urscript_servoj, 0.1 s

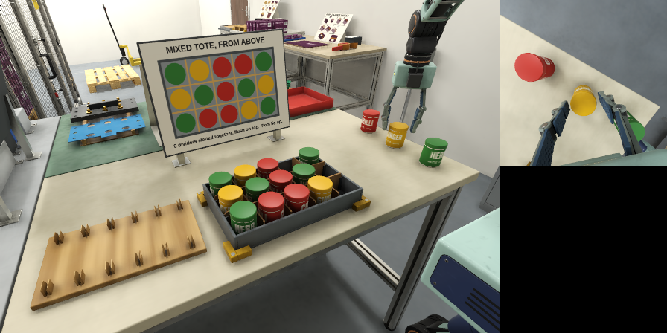R joints 29 45 -4 86 4 49 11, 510 -298 75, 0 -1 -100, -71 -71 0, 68. Torso joints 375. Base. Camera -17 454 436, 77 -35 -53, -43 -90 -4
servoj([0.5033, 0.7869, -0.0743, 1.5047, 0.0631, 0.8510, 0.1870])
rq_move(130)
set_torso([0.375])
set_base([0.000, 0.000, 0.0000])

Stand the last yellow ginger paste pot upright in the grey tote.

servoj([0.5033, 0.7860, -0.0745, 1.5036, 0.0630, 0.8534, 0.1871])
rq_move(172)
